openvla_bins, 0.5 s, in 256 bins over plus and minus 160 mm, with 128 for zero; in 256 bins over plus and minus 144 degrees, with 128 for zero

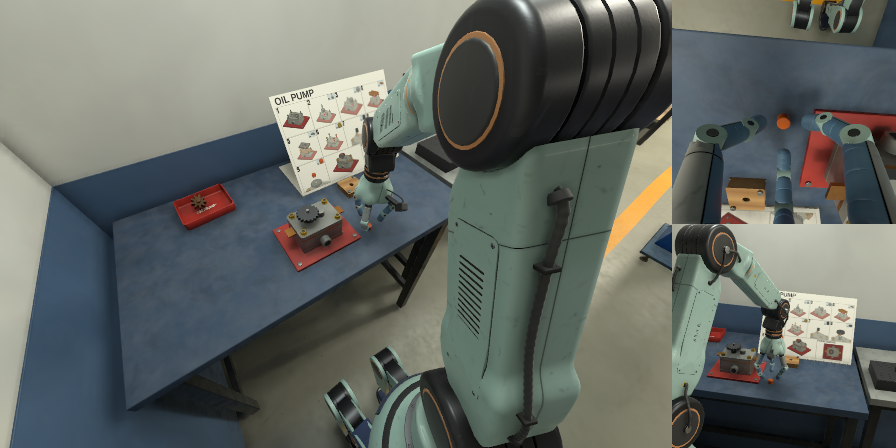R 94 -16 688, 0 65 76, -99 10 -9, 46, tips 0 -30 147, 28 16 147, -27 16 147. Camera 554, 0 -65 -76

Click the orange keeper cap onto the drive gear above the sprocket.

128 139 140 128 128 128 51 128 133 127 123 125 127 132 126 127
